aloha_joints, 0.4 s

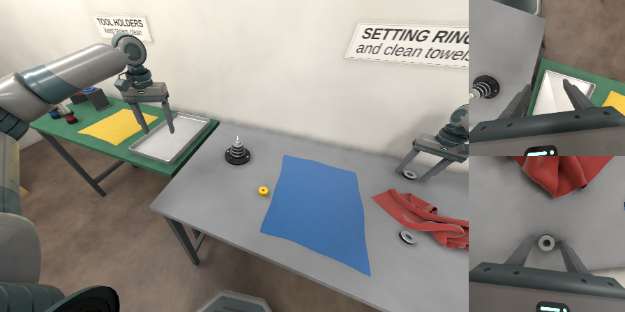R joints 88 51 -93 46 -88 86 -158, 702 -610 839, 0 0 -100, 44 90 0, 70. L joints 97 57 -81 98 96 -104 55, 597 390 999, 0 0 -100, -24 97 0, 85. Torso joints 620. Base. Camera 138 15 1350, 72 14 -68, 18 -98 0
[1.694, 0.997, -1.408, 1.705, 1.673, -1.824, 0.963, 0.66, 1.536, 0.885, -1.622, 0.806, -1.532, 1.498, -2.764, 0.55, 0.620, 0.000, 0.000, 0.000]

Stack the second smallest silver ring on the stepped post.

[1.694, 0.997, -1.408, 1.705, 1.673, -1.824, 0.963, 0.66, 1.535, 0.883, -1.622, 0.801, -1.532, 1.498, -2.768, 0.23, 0.620, 0.000, 0.000, 0.000]
